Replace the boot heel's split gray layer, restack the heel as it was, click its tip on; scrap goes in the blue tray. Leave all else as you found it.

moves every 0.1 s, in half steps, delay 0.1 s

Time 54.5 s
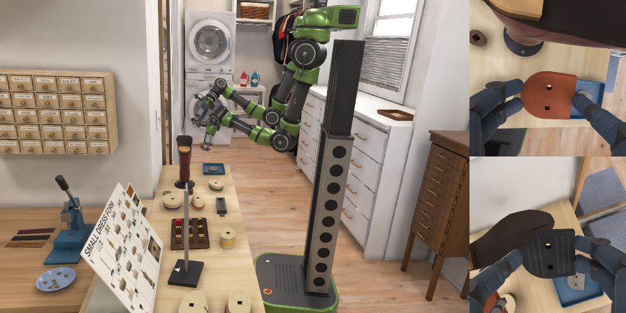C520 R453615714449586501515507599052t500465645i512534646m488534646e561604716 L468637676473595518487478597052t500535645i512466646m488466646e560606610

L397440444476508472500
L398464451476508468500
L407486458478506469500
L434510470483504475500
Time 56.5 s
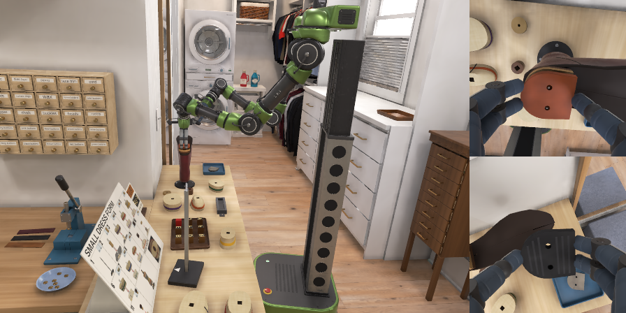C520 R453615714449586501515507599052t500465645i512534646m488534646e561604716 L443634663500600500491500600052t500535645i512466646m488466646e526591618

Lt500499500i500500501m500500501
Lt500501500i500498500m500499500
Lt500503500i500498500m500498500
Lt500504500i500496500m500496500
Lt500507500i500494500m500494500
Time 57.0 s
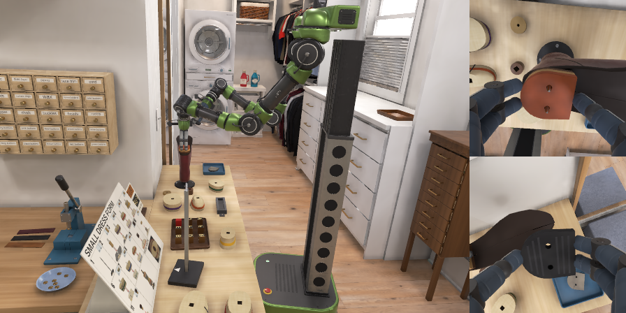C520 R453615714449586501515507599052t500465645i512534646m488534646e561604716 L443636663500600500491500600056t500537645i512464647m488464647e526591618

Lt500505500
hold
hold
hold
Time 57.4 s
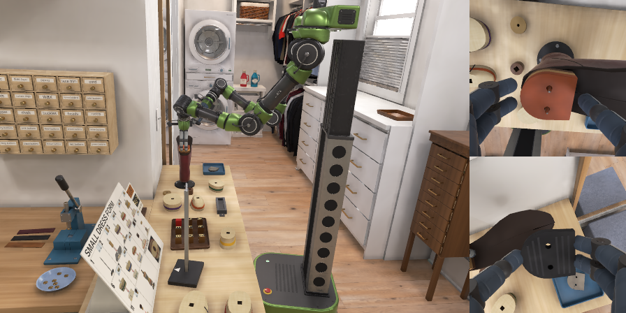C520 R453615714449586501515507599052t500465645i512534646m488534646e561604716 L443636663500600500491500600067t500543645i512458647m488458647e526591618

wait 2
L504482499500500502500
L507468495503500508500
L516462484507498519500
L531470468512498530500
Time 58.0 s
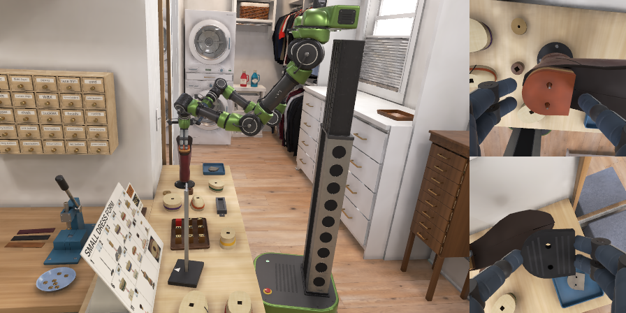C520 R453615714449586501515508599052t500465645i512534646m488534646e561604716 L443633663498600500491499600067t500543645i512458647m488458647e526592618

L543480456517498539500
R503498494 L555486445518498543500
R499502478501498496500 L566488433518496543500
R494508457501496492500 L576490420514494541500
